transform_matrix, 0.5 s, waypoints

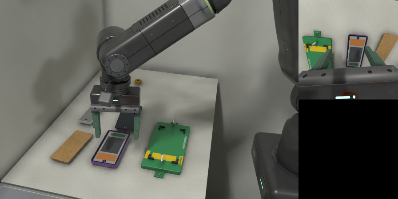R 551 76 101, -1 0 -100, 100 9 -1, 84. Camera 401 703 566, 10 -86 -50, -99 -13 3
matrix: -0.086 0.996 -0.007 0.551 0.996 0.086 0.000 0.076 0.000 -0.007 -1.000 0.101; gripper: 0.084

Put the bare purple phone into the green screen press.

matrix: 0.096 0.995 0.001 0.587 0.995 -0.096 0.001 0.035 0.001 0.001 -1.000 0.077
